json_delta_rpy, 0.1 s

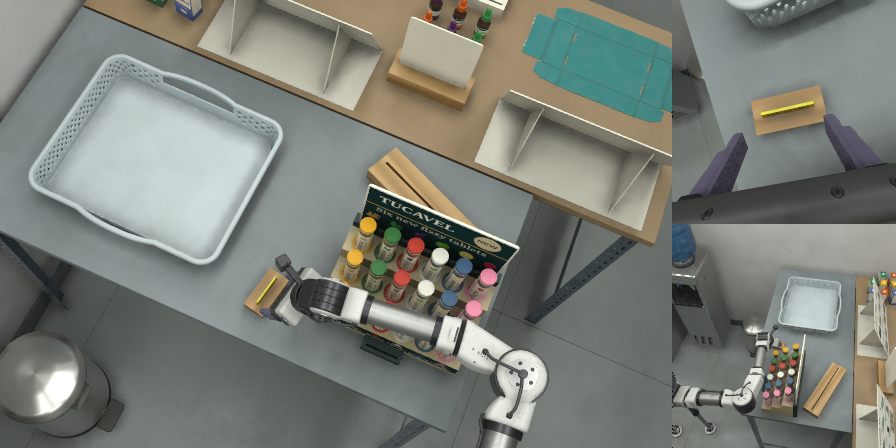R 711 390 939, 18 47 -87, 93 -37 -1, 82. Base. Camera 268 290 2494, 37 1 -93, 20 -98 7

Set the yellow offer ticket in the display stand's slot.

{"arm": {"position": {"x": 5.3, "y": 8.6, "z": -6.2}}}
